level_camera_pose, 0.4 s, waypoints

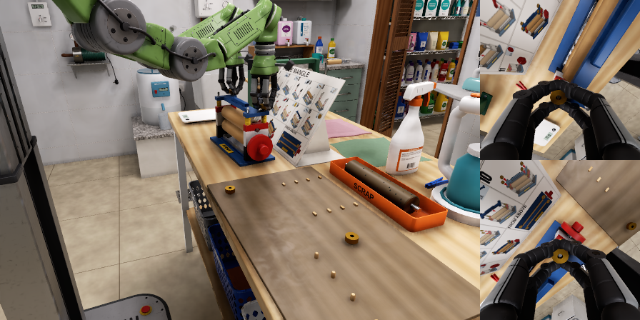R 72 251 993, 1 100 0, -45 1 -89, 0, tips 19 -5 147, 18 6 147, -18 6 147, -18 -5 146. L -33 254 1218, 0 100 -1, -64 -1 -77, 0, tips 18 2 145, 18 -5 145, -18 -7 146, -18 5 145. Base. Camera 443, -1 40 91, 100 1 0
R518563498501600500455501411000t500500500i500500500m500500500r500500500 L492563555500600499436499423000t500500500i500500500m500500500r500500500 B500500500

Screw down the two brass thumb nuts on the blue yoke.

R518563498501600500402501481001t500511495i500483492m500484492r500515493 L492563554501600499400501502000t500494497i500511495m500513494r500487494
